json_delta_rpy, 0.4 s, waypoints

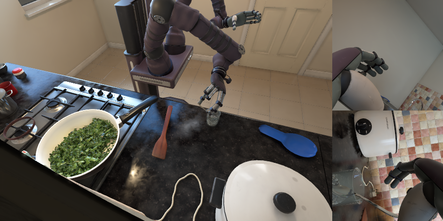R 427 -470 1021, -43 -66 -61, 57 -73 38, 88, tips 15 -7 139, 24 96 140, 6 97 140, -9 32 70, -23 31 62. L 509 67 1180, 46 -88 9, -79 -46 -41, 114, tips 15 24 137, 21 -109 141, 4 -109 141, -13 -110 136, -28 -111 118. Camera 508 -1010 1587, -30 60 -74, 92 38 -7

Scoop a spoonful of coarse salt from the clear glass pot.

{"right": {"position": {"x": -4.4, "y": 21.6, "z": 24.6}, "rotation": {"roll": 9.9, "pitch": -28.3, "yaw": -15.7}, "grip": 0.51, "thumb": {"thumb_x": -0.2, "thumb_y": 13.9, "thumb_z": 0.3}, "index": {"index_x": 0.0, "index_y": -21.0, "index_z": 0.4}, "middle": {"middle_x": 0.0, "middle_y": -19.9, "middle_z": 0.4}, "ring": {"ring_x": 0.0, "ring_y": 0.6, "ring_z": -0.5}, "little": {"little_x": 0.7, "little_y": 0.7, "little_z": -0.3}}, "left": {"position": {"x": -0.6, "y": 0.2, "z": 0.3}, "rotation": {"roll": 0.0, "pitch": -0.1, "yaw": 0.0}}}
